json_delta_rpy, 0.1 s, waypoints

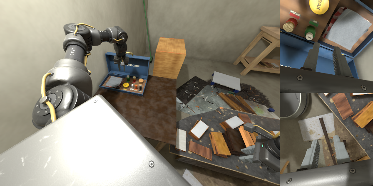R 452 -232 213, 0 -1 -100, 100 0 0, 29. L 492 642 192, 3 18 -98, -70 71 11, 28. Head 44 50. Camera 106 53 684, 46 45 -77, 69 -72 0

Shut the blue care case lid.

{"right": {"position": {"x": -0.7, "y": -0.4, "z": 0.0}, "rotation": {"roll": 0.0, "pitch": 0.0, "yaw": -0.1}}, "left": {"position": {"x": 4.5, "y": -3.8, "z": 16.1}, "rotation": {"roll": 0.9, "pitch": -2.0, "yaw": 3.9}, "grip": 0.25}, "head": {"pan": -0.1, "tilt": 0.0}}
